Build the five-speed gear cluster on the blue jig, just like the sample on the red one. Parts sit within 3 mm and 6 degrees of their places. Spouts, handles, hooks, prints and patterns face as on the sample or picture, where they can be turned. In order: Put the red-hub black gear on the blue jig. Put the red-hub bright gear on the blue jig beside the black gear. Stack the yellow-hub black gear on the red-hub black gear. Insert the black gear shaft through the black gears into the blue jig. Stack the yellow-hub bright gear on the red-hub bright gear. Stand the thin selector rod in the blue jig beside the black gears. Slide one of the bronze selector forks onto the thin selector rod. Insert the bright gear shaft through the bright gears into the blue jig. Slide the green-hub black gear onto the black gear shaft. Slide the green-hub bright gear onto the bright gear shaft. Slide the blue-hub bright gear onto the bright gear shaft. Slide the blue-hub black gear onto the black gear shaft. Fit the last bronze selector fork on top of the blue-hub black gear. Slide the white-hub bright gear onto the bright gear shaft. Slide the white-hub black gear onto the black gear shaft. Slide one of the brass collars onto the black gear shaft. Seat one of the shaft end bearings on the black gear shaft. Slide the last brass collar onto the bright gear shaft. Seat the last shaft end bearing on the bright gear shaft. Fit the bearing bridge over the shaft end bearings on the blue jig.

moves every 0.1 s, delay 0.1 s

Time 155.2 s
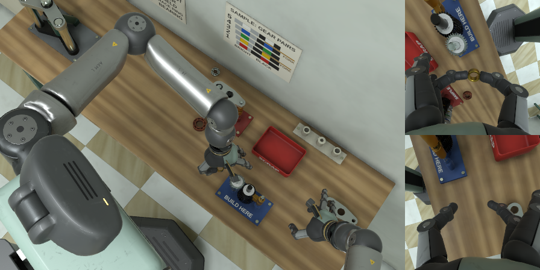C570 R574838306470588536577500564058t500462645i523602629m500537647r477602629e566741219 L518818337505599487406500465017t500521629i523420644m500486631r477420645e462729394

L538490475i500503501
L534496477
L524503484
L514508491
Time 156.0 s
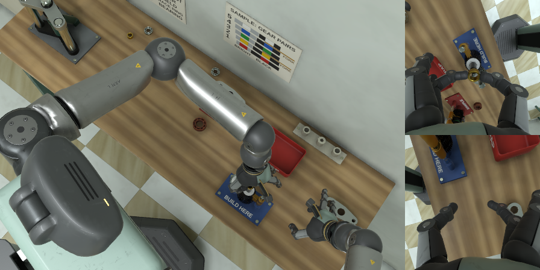C570 R574838306470588536577500564058t500462645i523602629m500537647r477602629e566741219 L535819326505599486406500465017t500521629i523422645m500486630r477420645e475729380

hold
hold
L497499501
hold
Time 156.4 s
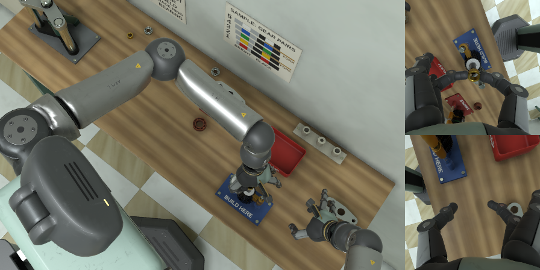C570 R574838306470588536577500564058t500462645i523602629m500537647r477602629e566741219 L535819326505599486406500465017t500521629i523422645m500486630r477420645e475729380

hold
hold
hold
L499501501
L500503501
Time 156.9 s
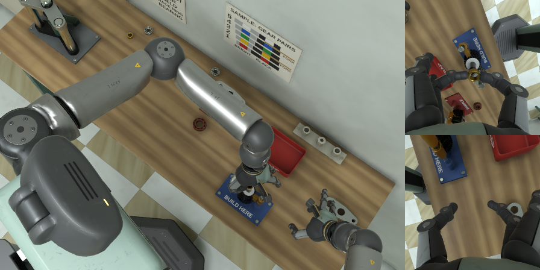C570 R574838306470588536577500564058t500462645i523602629m500537647r477602629e566741219 L534819326505599486406500465017t500521629i523422645m500486630r477420645e475729380

L499505501
L499507500
L498509500
L498510500
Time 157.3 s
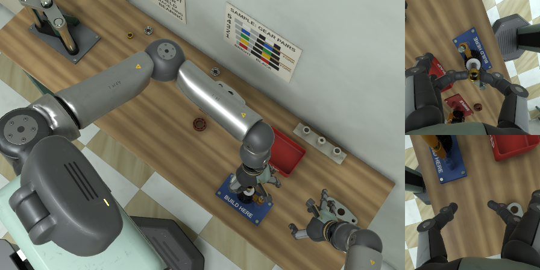C570 R574838306470588536577500564058t500462645i523602629m500537647r477602629e566741219 L535822326505599486406500465017t500521629i523422645m500486630r477420645e475732380

L498512500e504504495
L499514500
L499512500
L498509500
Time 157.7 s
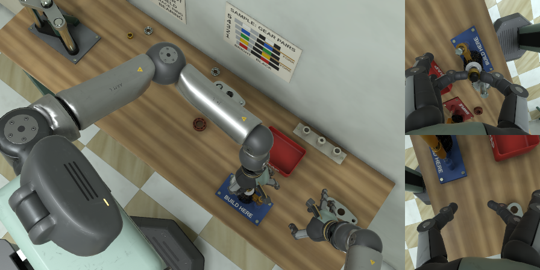C570 R574838306470588536577500564058t500462645i523602629m500537647r477602629e566741219 L535828326505599486406500465017t500521629i523422645m500486630r477420645e476734379

L498504501
hold
hold
L499500500t500497499m500505498
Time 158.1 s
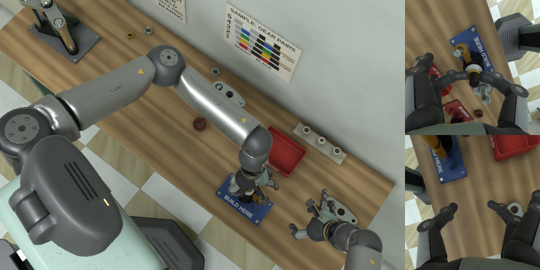C570 R574838306470588536577500564058t500462645i523602629m500537647r477602629e566741219 L535829327505599486406500465017t500521629i523422645m500486630r477420645e475735379

L499501500t500499499m500502499
Lt500501500m500499500
hold
Lt500501500m500499500
L498498500t500501500m500499500
L498491501t500504500m500497500
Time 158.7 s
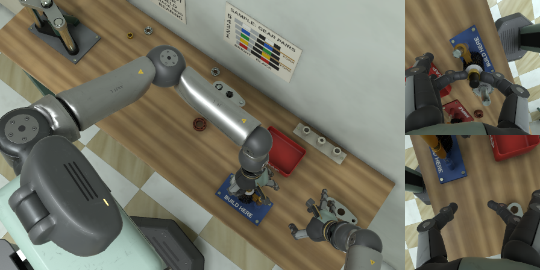C570 R574838306470588536577500564058t500462645i523602629m500537647r477602629e566741219 L535830327505599486406500465020t500522628i523422645m500484630r477420645e475735378

L497482503t500507501i500492496m500491500r500493496
L495471506498500499500t500508501i500486492m500490500r500487492
L493466510496500499500t500504500i500486492m500493500r500486492
L489472515494500498500t500501500i500487492r500487491
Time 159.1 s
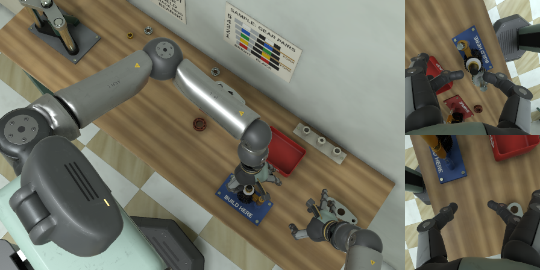C570 R574838306470588536577500564058t500462645i523602629m500537647r477602629e566741219 L533819329506598484406500465036t500529629i523411639m500475631r477409638e472730384

L485485520493500497500i500490493r500489492
L481505524492500497500i500492494e468506528
L478522526492500498500i500493495r500495496
L477533528492500498500
